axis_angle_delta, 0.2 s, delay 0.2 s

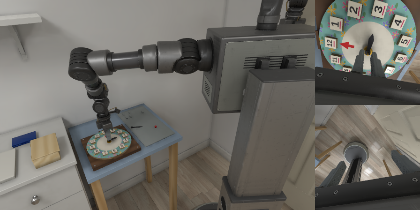R 453 -358 487, 0 0 -100, 0 -100 0, 110. L 235 655 67, 0 0 -100, -88 -47 0, 17. Camera -621 376 755, 86 -1 -50, -3 -100 -4

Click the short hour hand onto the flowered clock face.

right position: 0.0 0.0 0.0
left position: 0.0 -0.1 -0.5; gripper: 0.9
